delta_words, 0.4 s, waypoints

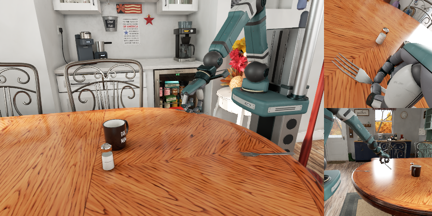R 110 278 732, 2 97 -26, -91 -9 -40, 0, tips 18 36 106, 19 54 108, 6 43 65. Camera 395, -1 33 95, 100 2 0

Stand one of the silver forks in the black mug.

R left 87 up 64 near 11 tipnear 20 cw 20 tipright 3 open 1t500504498i500497498m500500500
